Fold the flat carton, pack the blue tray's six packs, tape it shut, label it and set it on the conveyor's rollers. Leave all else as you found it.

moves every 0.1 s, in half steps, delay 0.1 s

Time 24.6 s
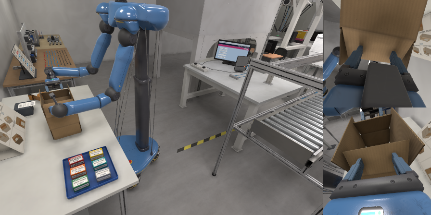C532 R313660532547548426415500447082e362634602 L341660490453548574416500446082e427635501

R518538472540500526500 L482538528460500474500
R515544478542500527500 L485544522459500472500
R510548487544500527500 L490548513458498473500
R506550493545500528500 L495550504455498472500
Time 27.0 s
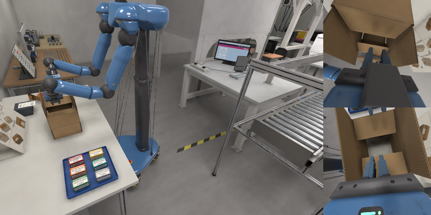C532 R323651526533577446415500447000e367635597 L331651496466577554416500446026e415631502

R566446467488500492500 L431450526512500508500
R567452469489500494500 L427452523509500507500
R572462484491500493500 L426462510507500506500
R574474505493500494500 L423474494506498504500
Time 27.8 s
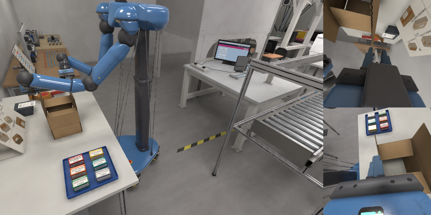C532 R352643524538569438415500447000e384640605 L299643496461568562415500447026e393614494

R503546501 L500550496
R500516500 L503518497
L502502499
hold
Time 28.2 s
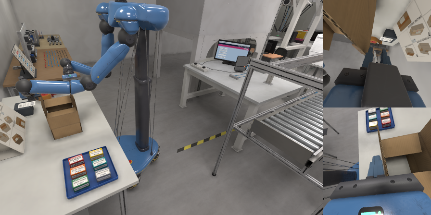C532 R352649524539568438415500447000e386641607 L299649496461568562416500446026e394615495

hold
hold
hold
R500498500
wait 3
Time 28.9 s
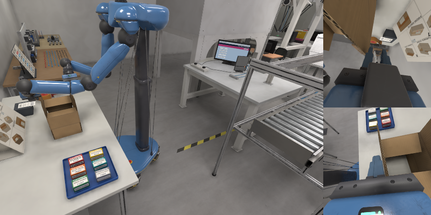C532 R352649524539568438415500447000e386641607 L299649496461568561416500446026e394615495

R488502497500496500500 L511500506500498500500
R476504491500494500500 L523504512500496500500
R466508482503496501500 L535510520497498499500
R459514476506500504500 L542516527494500496500
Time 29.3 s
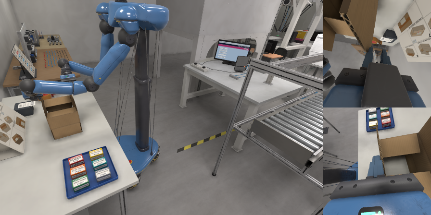C532 R348650523541569440417500444000e382640604 L304649498459569560417499445025e399620497

R458522473507502506500 L543526529493500494500
R458530473507502506500 L541538528495500493500
R461540476507500506500 L536546523495500493500
R467548479506500504500 L528552520495500493500
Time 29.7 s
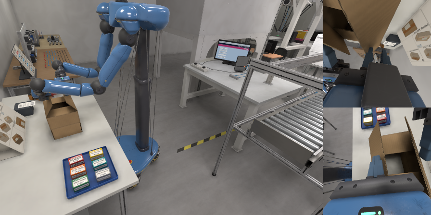C532 R339656516538573443417500444000e375637598 L313656505462573557417500444026e406627502

R474550485 L522552515
R483550490 L515548509497502499500
R489548494503502501500 L509542507
R492544497 L506534504
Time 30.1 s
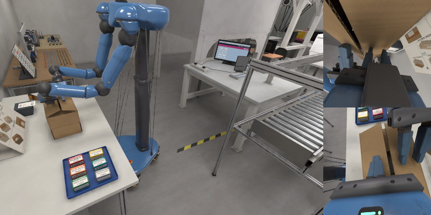C532 R335664514537574443417500445000e374637597 L316664507463574556417500445026e411630505

R496530500 L503522501
R498514501503500501500 L502512499
hold
hold
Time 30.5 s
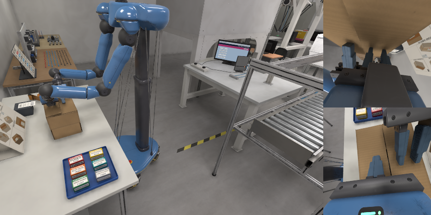C532 R335667514537574444417500445000e374637597 L317666507462574556417499445025e412630505

L551498478496498495500
L601490452490496491531
L616494430484498489500
L601504426484500487500
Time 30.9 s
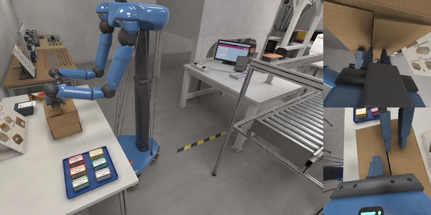C532 R335667514537574444417500445000e374637597 L333664498464579550418499443026e422635506

L556520454489500490500
R497506503 L513532485
R493488509 L496526500
R485466522501504502540 L493512503
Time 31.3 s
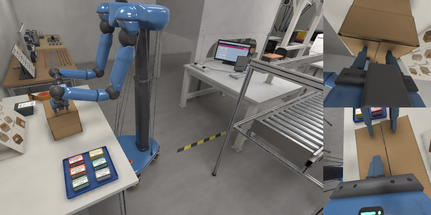C532 R334665515537574444416500445000e374637597 L340667492468583546418499443056e425636506

R459450551496518511540 L484510518
R435454581493534518540 L471510534499502498500
R417470595495544518540 L462508547
R408490599498546512540 L454508555500502500500
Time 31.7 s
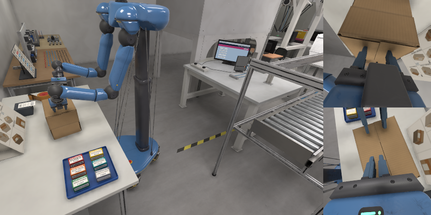C532 R322657530515575436407489465028e378639605 L335667498468583546417499444056e422635507

R403506597502546504532 L447508558502504499500
R403516592504544500500 L442510562
R401520593506542499500 L441510565500502500500
R402520595506542498500 L442508567500502500500
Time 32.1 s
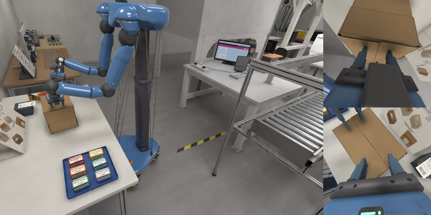C532 R301659551493577436401488496060e378639610 L324667511470583547416500446056e415633510

R403520597506542498500 L442508567500504500500
R403520597507540497500 L444508566
R403520599507538495500 L447508563
R406518600507538495500 L450508556500502500500
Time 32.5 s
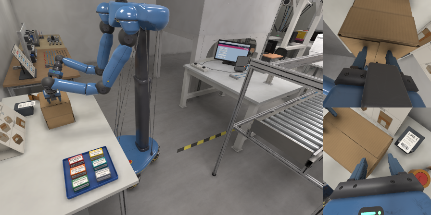C532 R281663573478579444404491525060e371638613 L312667524470583547415500447056e407629513

R415520605507536495500 L457508547
R424520612506536493500 L467508539502502499500
R436522617506536493500 L481508526
R442522623506538493500
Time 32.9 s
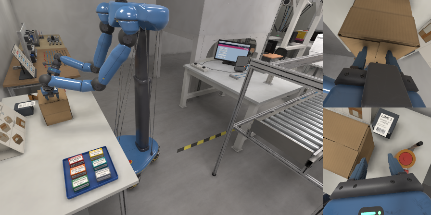C532 R265667597468583454413494550060e362635618 L305667532471583548414500449056e401626515

R447522623506536493500
R449522625505534491500
R451522624506532489500
R454522616505530487500 L499508503500500500500
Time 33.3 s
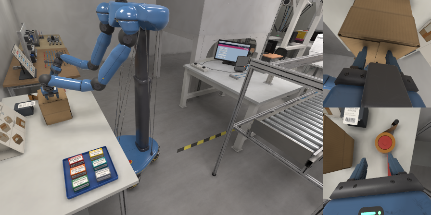C532 R255672624464587465428498570060e353630626 L305667532471583548414500448056e401626515

R470514572503520492500
hold
R498502501
R499500498
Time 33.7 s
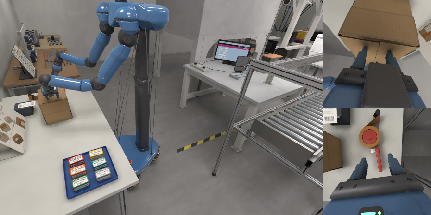C532 R251673633464588470435500576060e349627629 L305667533471583548414500448056e401626516

hold
hold
R497504499
hold
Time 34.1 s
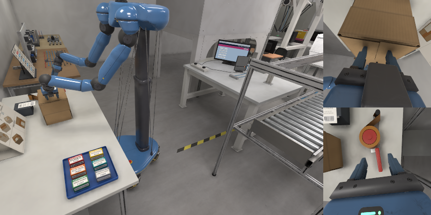C532 R251673633464588470435500576060e349627629 L305667533471583548414500448056e401626516

R497502499
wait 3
R500504500
R500510500e498508501 Le500510500
R498518501e498516501 Le500518500
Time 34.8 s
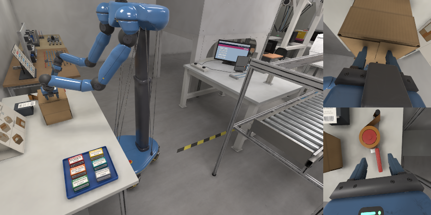C532 R251674633464588470435499576060e349627629 L305667533471583548414500448056e401626516

R498524501e498524501 Le498524501
R497528499e498528501 Le498528501
R499532498e498534501 Le496532500
R499536498e498536501 Le496534500
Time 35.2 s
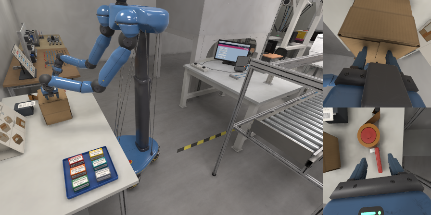C532 R251681633464588470435500576060e348634629 L305667533471583548414500448056e400632515

R500540500e498538501 Le496536500
R500542500e498540501 Le493536499
R498540501e498540501 Le493536499
R498540501e498540501 Le491536500
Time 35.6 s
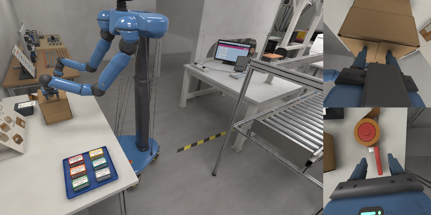C532 R251689633464588470435500576060e348642629 L305667533471583548414500448056e398640515

R499536498e498538501 Le491532500
R499534498e500534500 Le493530499
R500530500e498528501 Le494526501
R500524500e498524501 Le496520500
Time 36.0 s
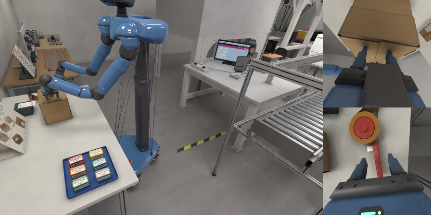C532 R251697633464588470435500576060e348650629 L305667533471583548414500448056e396646515

R500518500e498516501 Le497516499
R499512498e498510501
hold
hold
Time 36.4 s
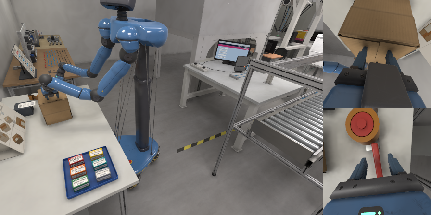C532 R251700633464588470435500576060e348653629 L305667533471583548414500448056e396648515

R497504499
R492522492
R485540485
R480548480
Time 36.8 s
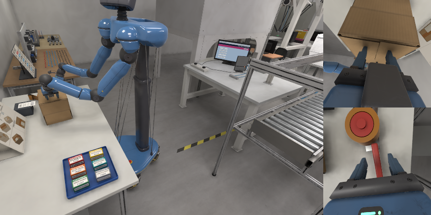C532 R250703632464588470435500576060e347652628 L305667533471583548414500448056e396648515

R480548480
R480548480
R481542482500500500460
R489526490500500500460
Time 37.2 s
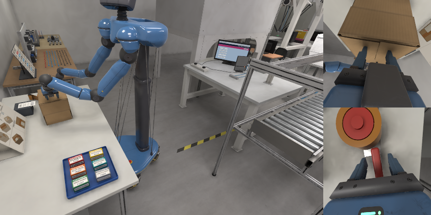C532 R245714627464588469435500576060e342649627 L305667533471583548414500448056e396648515

R497510497500500500460
hold
hold
R500500500500500500460
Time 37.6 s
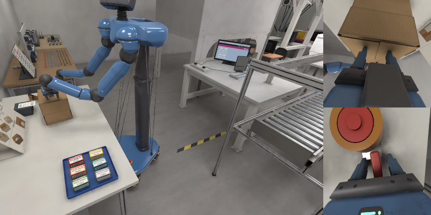C532 R245715627464588469435500576035e342648627 L305667533471583548414500448056e396648515

R500500500500500500464
hold
R500494500
R500466500
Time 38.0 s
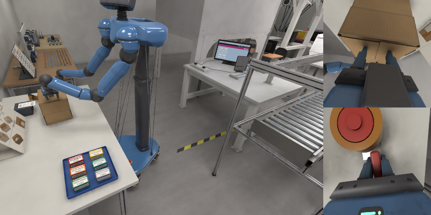C532 R245715627464588470435500576026e342649627 L305667533471583548414500448056e396648515

R497436503501498502500
R497430519508486514500
R500442535516472526500
R498464545521462534500
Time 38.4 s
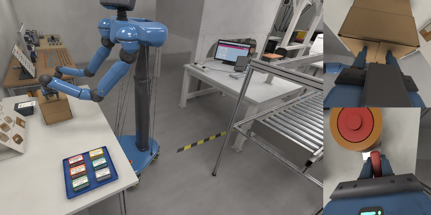C532 R245704630461588472429491570026e346651628 L305667533471583548414500448056e396648515

R493482549524456540500
R489488546526454541500
R483480540526456541500
R479472531526456539500
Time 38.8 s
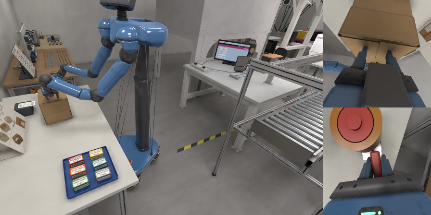C532 R244700640446580473418458538026e351654631 L305667533471583548414500448056e396648515

R478464525524456540500
R477456517524456540500
R478450510526456539500
R478442501526454539500
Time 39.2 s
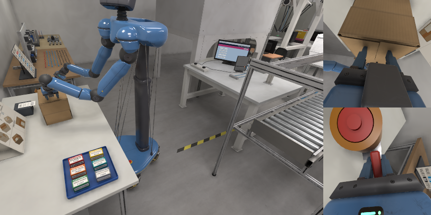C532 R239691645434568468428430500026e351653634 L305667533471583548414500448056e396648515

R481436491526454539500
R486432482526456539500
R491428474524456540500
R496424465524454540500
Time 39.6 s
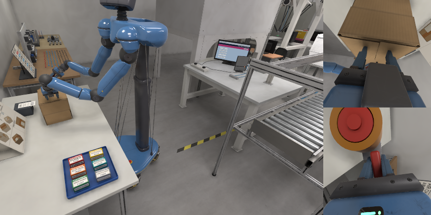C532 R235676642428554456463417459026e350652635 L305667533471583548414500448056e396648515

R503420457526454539500
R513420449526454539500
R520422441525456537500
R532432427523458538500
